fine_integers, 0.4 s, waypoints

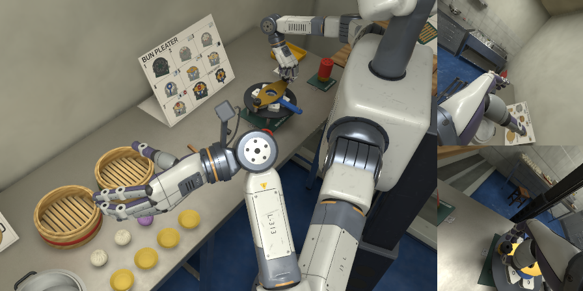R 334 -563 136, 1 0 -100, -87 49 0, 32, tips 15 23 124, 24 70 125, 6 70 125, -10 40 66, -21 39 59. L 439 474 667, 97 -4 -22, -3 -100 4, 96, tips 15 12 123, 21 -106 124, 4 -106 125, -13 -107 122, -28 -104 102. Base. Camera 158 839 1220, 20 -64 -74, -94 -35 4
33389,-56255,13553,-15816,27053,1,3227,1538,2299,12445,2367,7034,12535,590,7018,12502,-959,4020,6573,-2105,3873,5932,43873,47420,66664,24159,71,19313,9600,1501,1196,12309,2112,-10565,12424,398,-10618,12530,-1257,-10691,12154,-2816,-10436,10222,0,0,0

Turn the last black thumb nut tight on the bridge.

33242,-56391,13424,-15258,27417,16,2389,1446,2436,12459,2366,6179,12535,588,6341,12501,-964,4028,6539,-2140,3896,5845,43824,47399,66656,24153,56,19312,9600,1500,1195,12310,2112,-10563,12425,398,-10617,12531,-1257,-10692,12153,-2816,-10436,10223,7,15,-3
